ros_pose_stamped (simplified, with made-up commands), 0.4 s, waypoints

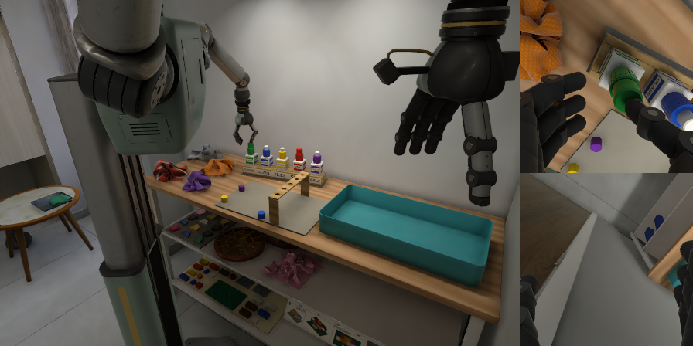R 515 -389 510, 0 0 -100, 0 100 0, 126, tips 0 -75 145, 23 74 147, 0 74 147, -23 74 147. L 195 757 182, 2 1 -100, 100 -7 2, 36, tips 0 27 143, 23 -27 147, 0 -27 147, -23 -26 146. Base. Camera 289 -753 670, -2 91 -41, 100 0 -5
right_pose: {position: {x: 0.5147, y: -0.3888, z: 0.5098}, orientation: {x: 0.000, y: -1.000, z: -0.002, w: 0.001}}
right_gripper: {position: 0.1261}
right_thumb: {thumb_x: 0.0000, thumb_y: -0.0753, thumb_z: 0.1451}
right_index: {index_x: 0.0230, index_y: 0.0736, index_z: 0.1467}
right_middle: {middle_x: 0.0000, middle_y: 0.0736, middle_z: 0.1467}
right_ring: {ring_x: -0.0230, ring_y: 0.0736, ring_z: 0.1467}
left_pose: {position: {x: 0.1954, y: 0.7574, z: 0.1822}, orientation: {x: 0.732, y: 0.681, z: 0.009, w: 0.004}}
left_gripper: {position: 0.0359}
left_thumb: {thumb_x: 0.0000, thumb_y: 0.0265, thumb_z: 0.1430}
left_index: {index_x: 0.0230, index_y: -0.0269, index_z: 0.1465}
left_middle: {middle_x: 0.0000, middle_y: -0.0271, middle_z: 0.1468}
left_ring: {ring_x: -0.0230, ring_y: -0.0264, ring_z: 0.1462}
base: {forward: 0.0000, left: 0.0000, turn_left: 0.000}

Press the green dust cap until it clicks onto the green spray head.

right_pose: {position: {x: 0.5154, y: -0.3862, z: 0.5106}, orientation: {x: 0.000, y: -1.000, z: 0.000, w: 0.000}}
left_pose: {position: {x: 0.1914, y: 0.7552, z: 0.1579}, orientation: {x: 0.732, y: 0.681, z: -0.003, w: -0.003}}
left_gripper: {position: 0.0396}
left_thumb: {thumb_x: 0.0000, thumb_y: 0.0297, thumb_z: 0.1458}
left_index: {index_x: 0.0230, index_y: -0.0270, index_z: 0.1465}
left_middle: {middle_x: 0.0000, middle_y: -0.0277, middle_z: 0.1471}
left_ring: {ring_x: -0.0230, ring_y: -0.0256, ring_z: 0.1463}
base: {forward: -0.0001, left: 0.0000, turn_left: 0.000}
